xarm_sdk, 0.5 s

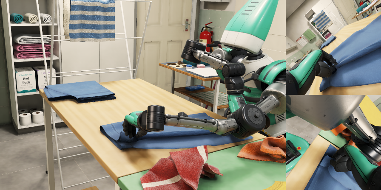R 308 236 26, 10 -36 -93, -23 90 -37, 0, tips 18 49 121, 17 62 127, 4 53 124, -12 51 121, -28 52 109. L 677 259 26, 7 -42 -91, -14 90 -42, 0, tips 13 -50 120, 24 -55 125, 4 -58 126, -12 -51 122, -28 -53 109. Base. Camera 870 1243 478, -19 -94 -29, -98 19 3
right.set_servo_cartesian([308.4, 236.4, 26.1, -158.0, 0.5, -165.5])
right.set_gripper_position(0)
right.move_thumb(18.3, 49.0, 121.0)
right.move_index(17.3, 62.1, 126.9)
right.move_middle(3.8, 52.9, 124.3)
right.move_ring(-12.4, 50.6, 121.5)
right.move_little(-28.0, 52.1, 109.2)
left.set_servo_cartesian([677.2, 259.3, 26.3, -154.9, 0.3, -171.3])
left.set_gripper_position(0)
left.move_thumb(12.7, -49.9, 120.4)
left.move_index(24.3, -55.3, 125.1)
left.move_middle(3.8, -58.0, 125.9)
left.move_ring(-12.2, -50.7, 121.8)
left.move_little(-27.9, -53.3, 109.3)
base.move(0.0, 0.0, 0.0)

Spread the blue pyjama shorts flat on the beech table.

right.set_servo_cartesian([305.4, 242.7, 31.8, -162.7, 0.4, -165.0])
right.set_gripper_position(137)
right.move_thumb(14.5, 30.4, 124.2)
right.move_index(20.8, 60.6, 125.0)
right.move_middle(3.8, 62.1, 125.3)
right.move_ring(-12.4, 61.5, 121.4)
right.move_little(-28.0, 61.9, 109.1)
left.set_servo_cartesian([674.9, 267.4, 30.9, -156.5, 0.4, -171.8])
left.set_gripper_position(146)
left.move_thumb(15.0, -29.8, 124.3)
left.move_index(20.7, -62.0, 125.0)
left.move_middle(3.9, -62.0, 124.8)
left.move_ring(-12.5, -60.1, 121.1)
left.move_little(-27.7, -63.0, 109.3)
